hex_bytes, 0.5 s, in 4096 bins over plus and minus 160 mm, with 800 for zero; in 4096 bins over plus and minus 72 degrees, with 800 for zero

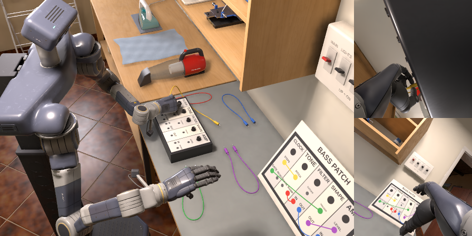R 46 921 715, 68 67 31, 61 -74 27, 96, tips 15 -12 123, 21 106 124, 4 106 125, -13 107 122, -28 104 102. L -68 1128 1360, 3 37 93, -100 3 2, 3, tips 17 -34 106, 19 -58 109, 7 -45 63, -10 -43 56, -22 -42 51. Base. Camera 2053, -2 67 74, 100 3 0

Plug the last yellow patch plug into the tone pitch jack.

800800800800800800000800800800800800800800800800800800800800800800800800800800800800E7C8018228007F47CD7F37F381087F8028208437F980B849800800800
